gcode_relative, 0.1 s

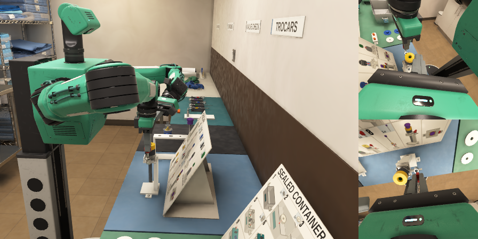R 359 -171 205, 0 0 -100, 0 -100 0, 7. L 361 -65 269, -44 -75 -50, -86 50 0, 0. Base. Camera 487 -1124 623, -2 95 -31, 100 3 2

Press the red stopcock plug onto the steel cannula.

T1 G91 G1 X0.1 Y-0.6 Z-0.1 A0.0 B0.0 C0.0 S0.0
T2 G91 G1 X2.6 Y-3.9 Z-10.9
